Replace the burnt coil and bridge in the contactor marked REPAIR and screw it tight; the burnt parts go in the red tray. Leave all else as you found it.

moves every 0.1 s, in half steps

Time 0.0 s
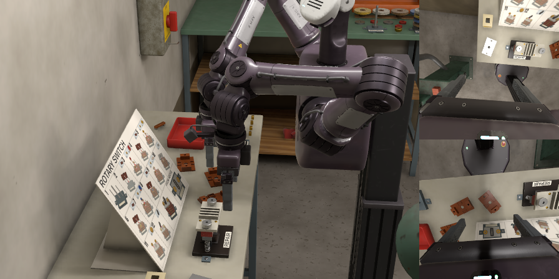C528 R500729652500600500488500401110e541613702 L511699554500600500512500599110e585624536

R503498501 L504498503
R504496503 L504494503
R502486504e497488499 L503486501e496486500
R502474504e496474497 L503474501e495472498
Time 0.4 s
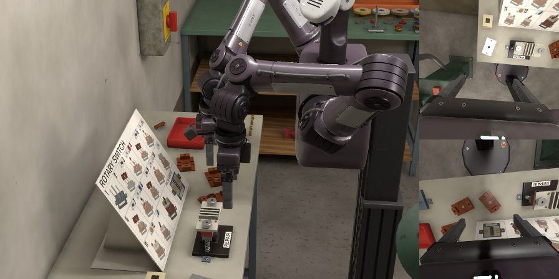C528 R500727652500600500488500401110e541612702 L511697554500600500512500599110e585623536

R503462501e496464497 L504462503e495462498
R503454501e500460500 L504452503e496456502
R503446501e505456502 L501446502e498454505
R504452503e503458501 L501452502e497456504
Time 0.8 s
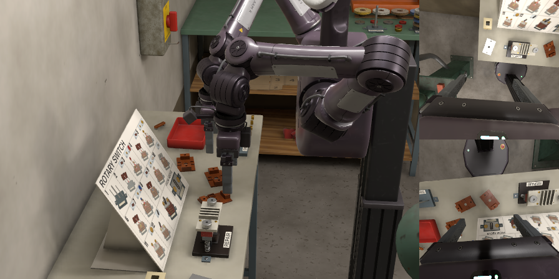C528 R500717652500600500488500401110e542603702 L511687554500600500512500599110e585614536

R502458504e499460498 L504458503e496458500
R501460502e496462497 L504460503e496460497
R503460501e496462497 L503458501e496460500
R503462501e496462497 L503460501e496460500
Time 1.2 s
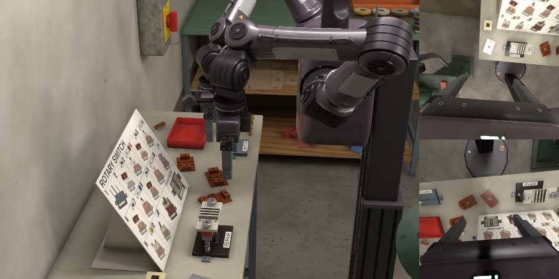C528 R500708652500600500488500401110e542594702 L511678554500600500512500599110e585604536

R504462503e496462497 L504460503e495460498
R504460503e496462497 L504460503e495460498
R502458504e499460498 L504458503e496458500
R501458502e499460498 L502458504e496458500
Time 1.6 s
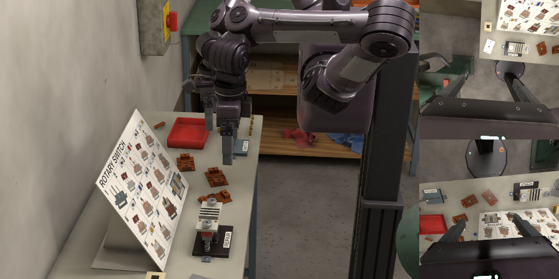C528 R500699652500600500488500401110e542585702 L511669554500600500512500599110e585596536

R503460501e496462497 L501460502e496460500
R503460501e496462497 L503460501e496460500
R503462501e496462497 L504462503e496460497
R504470503e491464496 L504468503e494462494
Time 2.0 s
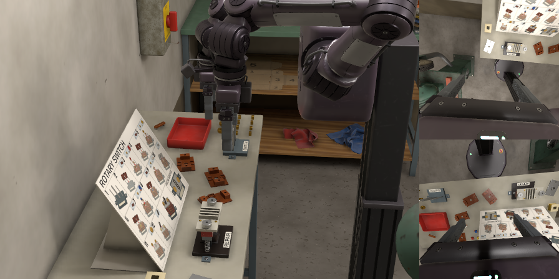C528 R500691652500600500488500401110e542576702 L511661554500600500512500599110e585587536

R504482503e491476496 L504480503e494474494
hold
hold
hold
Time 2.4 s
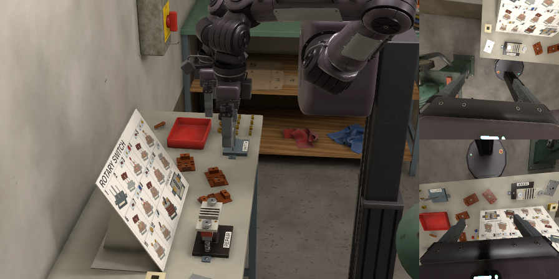C528 R500690652500600500488500401110e541573701 L511659554500600500512500599110e585584535

hold
hold
B499502502
B497510511
R503498501 B493523524
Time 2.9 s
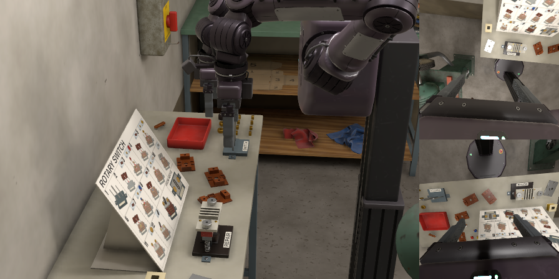C528 R500690650500600500489500401110e541573699 L512659553500600500511500599110e587584534

L504500491 B490534535
B488540541
B487541542
B488536537
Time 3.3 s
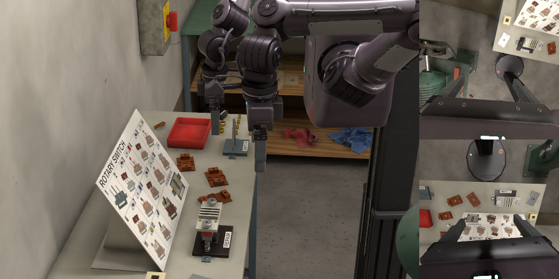C528 R503689620500600500501500400110e538573676 L527660524500600501499499600110e603584517

B492525527
B496511513
hold
hold
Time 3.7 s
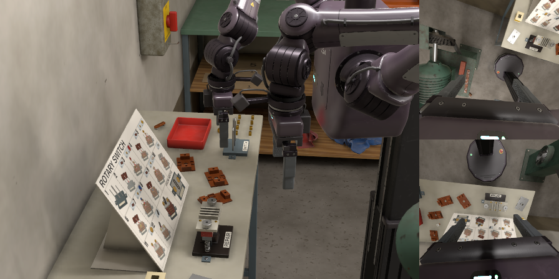C528 R507689609500600500506500400110e537573667 L535659515500600500494500600110e610583510

hold
hold
hold
hold
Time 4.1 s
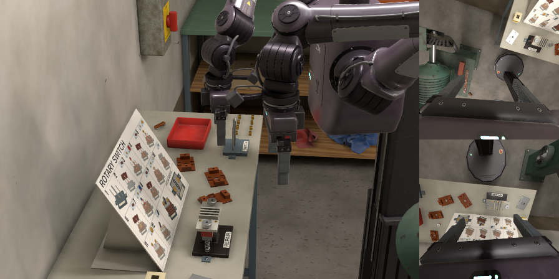C528 R506690610500600500506500400110e537573666 L534659516500600500494500600110e610584511

hold
hold
hold
R499500503498520501460
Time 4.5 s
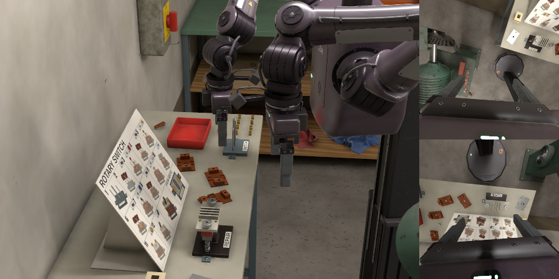C528 R506689610500600500506500400110e537573666 L534659516500600500494500600110e610584511

R500500491498544501460
R498508483500572500460
R495520482500594500500
R493528483500606500500
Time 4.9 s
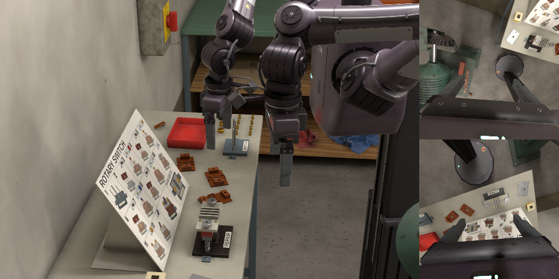C528 R505692607500600500456500410102e531577666 L534659515500600500494500600110e610584511

R492532486500610500460 L502498504
R493534488500610500460e459542490
R494534485498608501463e462542488
R495534482498610501500
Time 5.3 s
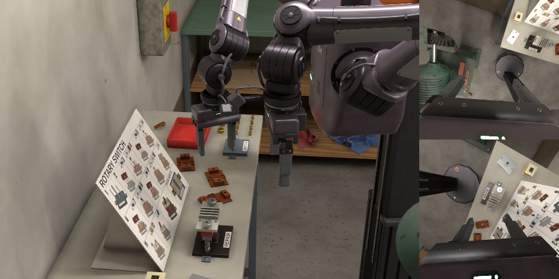C528 R503699603500600500404500472070e522587665 L534659515500600500494500600110e610584511

R495534482500610500500
R495536482500610500500
R493538483500610500500
R492538486500610500500e472554486
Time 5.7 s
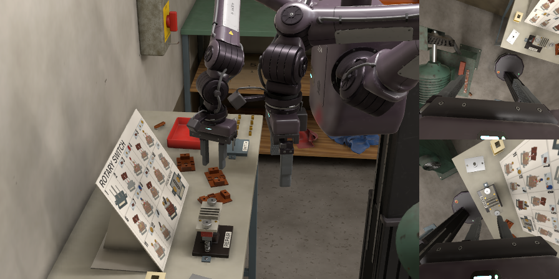C528 R501708599501600500415501553036e514599663 L534659515500600500494500600110e610584511

R494538485501610502500e476552485
R493538483499610503500e476556485
R493540483498610501500e477560487
R496540484500610500500e481562485
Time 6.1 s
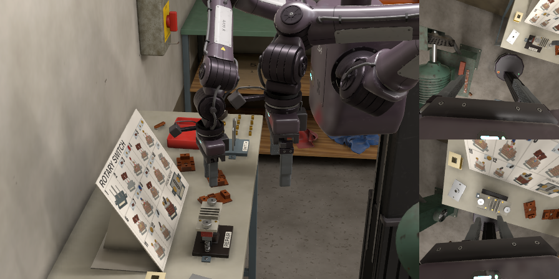C528 R499717595500600500483500599036e508611660 L534659515500600500494500600110e610584511

R496542484500610500500e485560485
R493542483500610500500
R492544484500608500500
R493546483500606500500
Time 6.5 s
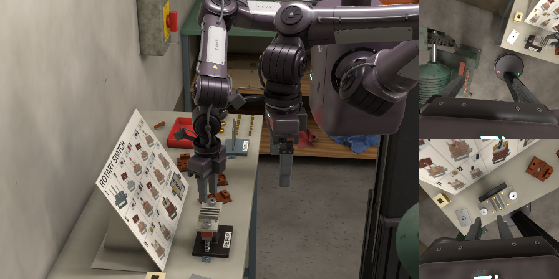C528 R497726591500600500562500579036e506625657 L534659515500600500494500600110e610584511

R494546485498602501500
R497538490498580501500
R500528496500552500500
R501516497500526500500
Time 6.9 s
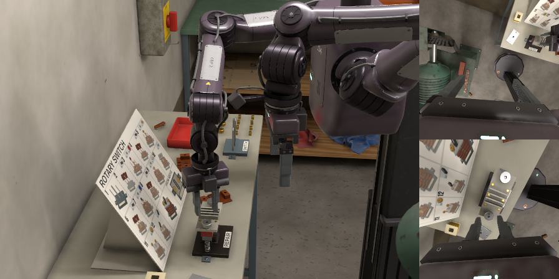C528 R496735588500600500596500529036e505636655 L534659515500600500494500600110e610584511

hold
R501500502
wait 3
R504498503
R504500503
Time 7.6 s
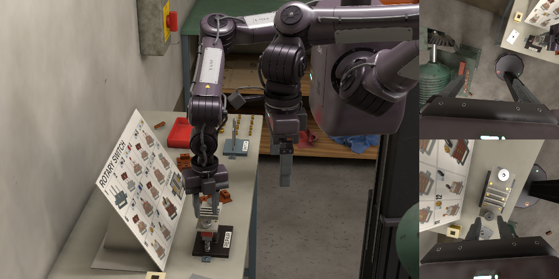C528 R496736587500600500597500526036e505637655 L534659515500600500494500600110e610584511

R504514500e502500487
R504530498e504510482
R504534500e503520485
R503532501e503522489
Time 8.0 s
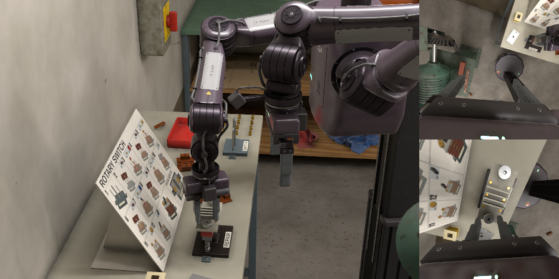C528 R496742587501600500597500526036e506639653 L534659515500600500494500600110e610584511

R502520504e503514496
hold
hold
hold
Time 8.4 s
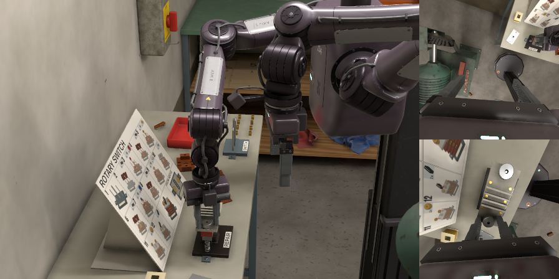C528 R496744587500600500597500526036e506641653 L534659515500600500494500600110e610584511

R501498502501500502500
hold
R503498501500500500464
hold
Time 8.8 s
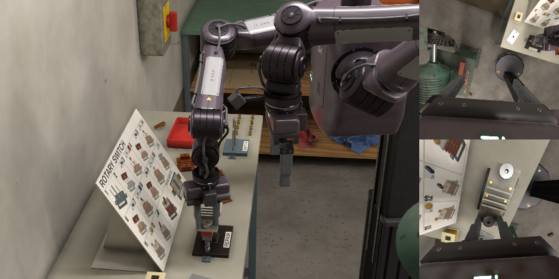C528 R496744587500600500597500526036e506641652 L534659515500600500494500600110e610584511

hold
hold
hold
hold
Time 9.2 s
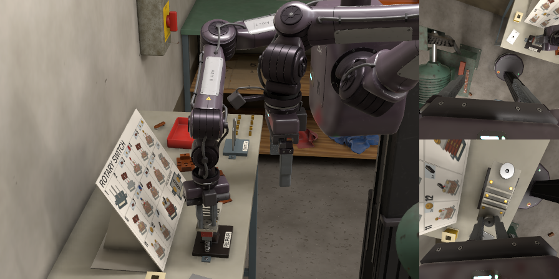C528 R496744587500600500597500526023e506641652 L534659515500600500494500600110e610584511

hold
hold
R504498503500478500500
R504498503500440500500
R504498503500414500500
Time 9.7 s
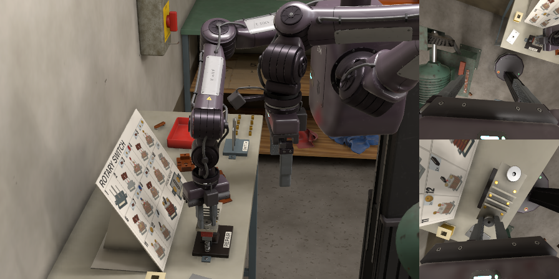C528 R496744587500600500589500546023e506639652 L534659515500600500494500600110e611584511

R504498503500406500500
R504498503501406502500e505466479
R502498504501406502500e505478484
R504498503500406500500
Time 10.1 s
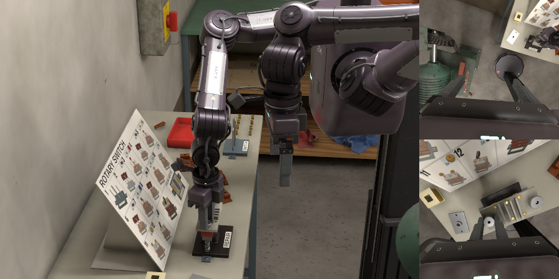C528 R496744587500600500537500593023e507633649 L534659515500600500494500600110e610584511

R504498503500406500500e504500491
R504498503501428502500
R504498503500466500500
hold
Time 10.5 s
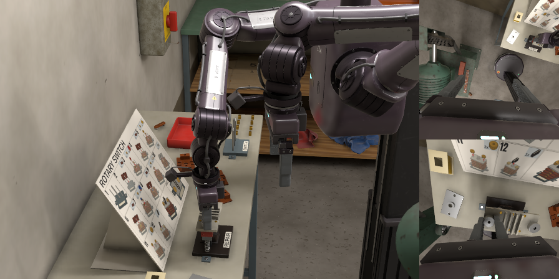C528 R496744587500600500488500599023e507632648 L534659515500600500494500600110e610584511

hold
R504498503500500500511
hold
hold
hold
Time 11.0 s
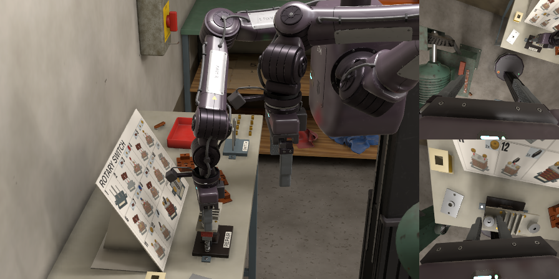C528 R496744587500600500487500599034e507632648 L534659515500600500494500600110e611584511

R500498500
R500496496e502510495
R502494490e500516496
R489494492e500516496
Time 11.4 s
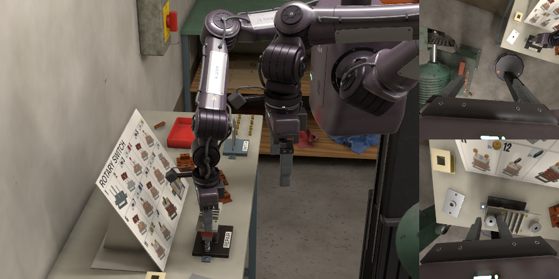C528 R496744586500600500487500599034e507633648 L534659515500600500494500600110e610584511

R478498493e502516492
R476498490e501508486
R486498482e508504480
R496498471e510516476
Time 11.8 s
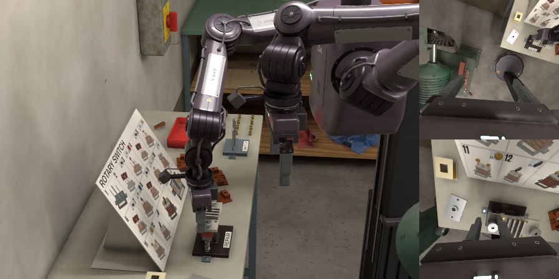C528 R492744584500600500487500599035e508635646 L534659516500600500494500600110e610584511

R506498460e512526471
R517498468e509518475
R523498483e506510490
R544498497e500506504
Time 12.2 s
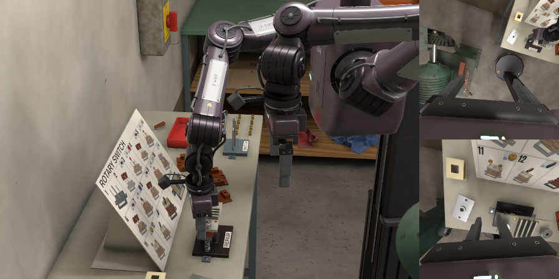C528 R493744577499600500487500599034e510639642 L534659515500600500494500600110e611584511

R560498511e494504510
R549498519e495498512
R526498523
R507500530
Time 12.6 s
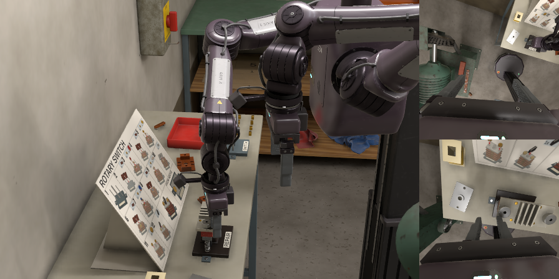C528 R502743579500600500487500599034e508638645 L534659515500600500494500600110e611584511

R497500538
R490500532
R482500521
R461498507
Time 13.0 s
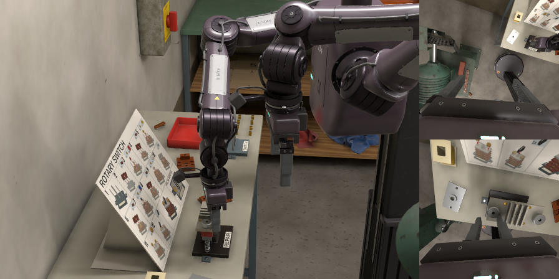C528 R501744585500600500487500599034e507638650 L534659515500600500494500600110e610584511

R444498496
R457498487
R479498482
R498498471
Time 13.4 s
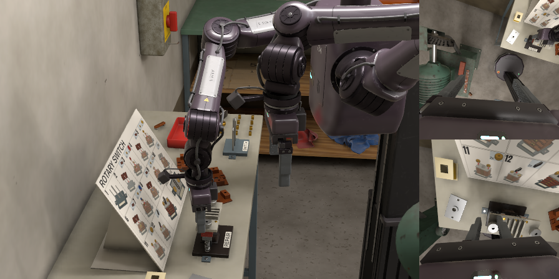C528 R492744584500600500487500599035e508638647 L534659515500600500494500600110e610584511

R508498464
R518498470
R523498483
R544498497
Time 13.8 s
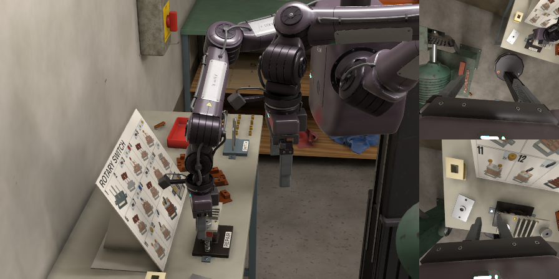C528 R493744577499600500487500599034e509639642 L534659515500600500494500600110e611584511

R561498508
R549500519
R526500523
R508500532
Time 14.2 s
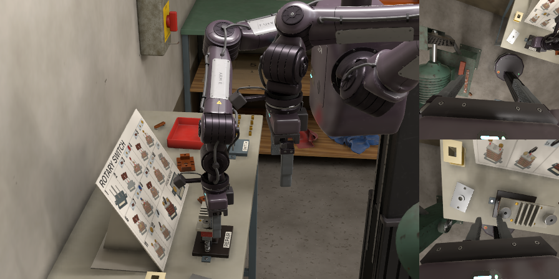C528 R502743579500600499487500599034e508639645 L535659515500600500494500600110e611584511

R497500540
R491498530
R481498519
R461498507
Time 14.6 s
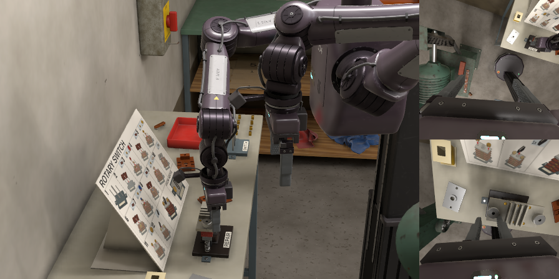C528 R501743585501600500487500599034e507638650 L534659515500600500494500600110e610584511

R444498498
R457498487
R479500482
R498498471
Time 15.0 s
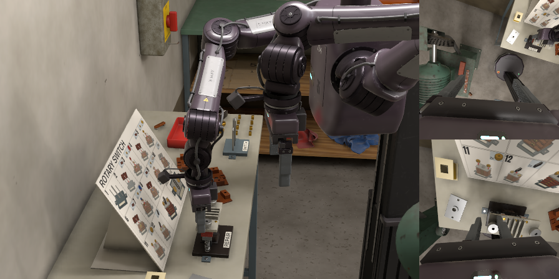C528 R492744584500600500487500599035e508639647 L534659515500600500494500600110e610584511

R510498463
R517498468
R523498483
R544498497
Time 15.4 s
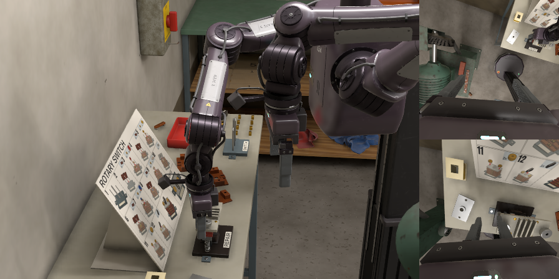C528 R493744577499600500487500599034e509639642 L534659515500600500494500600110e611584511

R561498508e496496505
R549500519
R526498523
R508498532
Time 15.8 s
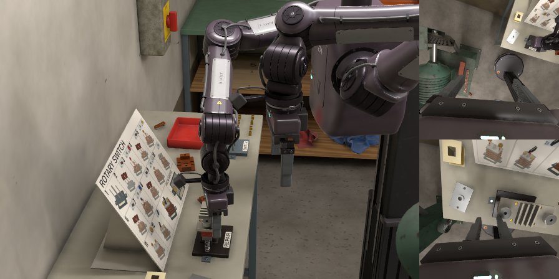C528 R502743579500600500487500599034e508638645 L535659515500600500494500600110e611584511

R497500538
R490500532
R481500519
R463498506
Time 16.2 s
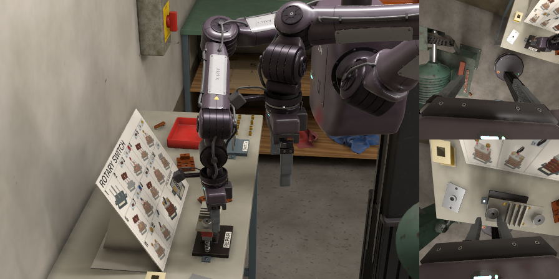C528 R501744586500600500487500599034e507638650 L534659515500600500494500600110e610584511

R447498494
R459500488
R482498483
R501498472
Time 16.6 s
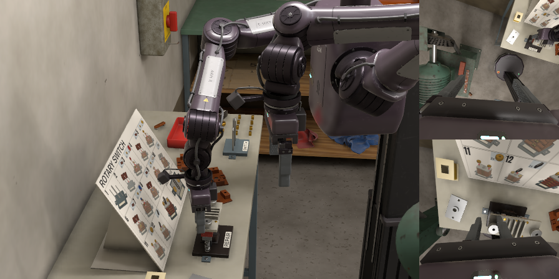C528 R491744583500600500487500599034e508638647 L534659515500600500494500600110e610584511

R510498468
R515498474
R522498486
R539498502
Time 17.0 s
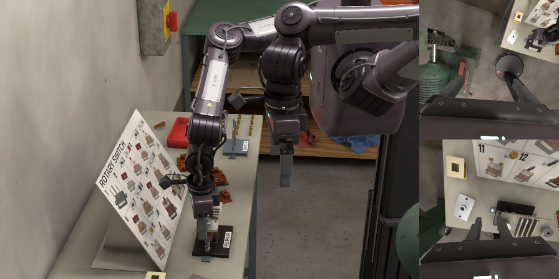C528 R494744577500600500487500599034e509639642 L534659515500600500494500600110e611584511

R553498510
R543498518
R523500522
R505500531
